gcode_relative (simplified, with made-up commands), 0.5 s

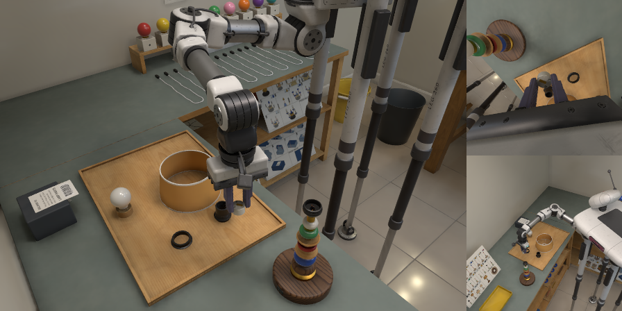R 507 479 214, 0 1 -100, 97 23 1, 27. Base. Camera 580 1016 762, -10 -78 -61, -99 14 -3

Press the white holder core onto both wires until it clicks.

G91 G1 X-41.8 Y16.5 Z33.4 A-0.1 B-0.1 C24.6 S17.1
